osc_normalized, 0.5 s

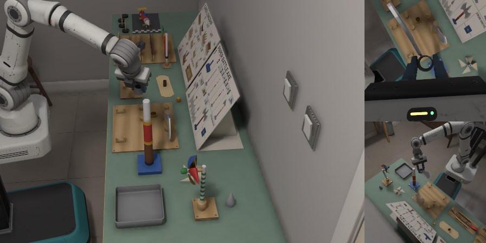R 520 -235 312, 24 42 -88, 83 -55 -4, 31. Base. Camera 309 -1521 1167, 22 76 -61, 96 -27 1

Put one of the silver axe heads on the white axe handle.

[-0.233, -0.197, 0.198, -0.032, -0.025, -0.088, 0.49, 0.000, 0.000, 0.000]
